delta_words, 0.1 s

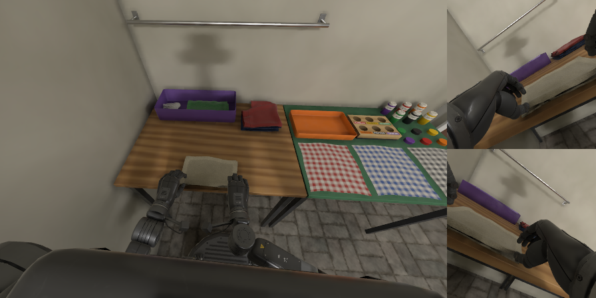R 28 594 271, -7 75 66, 7 -66 75, 20, tips 15 29 124, 21 64 125, 4 65 125, -13 65 122, -27 67 109. L -168 593 285, 18 75 64, -6 66 -75, 20, tips 15 -29 124, 21 -65 125, 4 -65 125, -12 -64 121, -28 -67 109. Base. Head 5 52. Camera 1418, 0 80 61, 100 0 0

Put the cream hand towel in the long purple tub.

R up 8 near 4 open 1t500499500i501501500m500500500r500500500l500500500 L up 8 near 4t500500500i500500500m500500500r500500500l501500500 B500500500
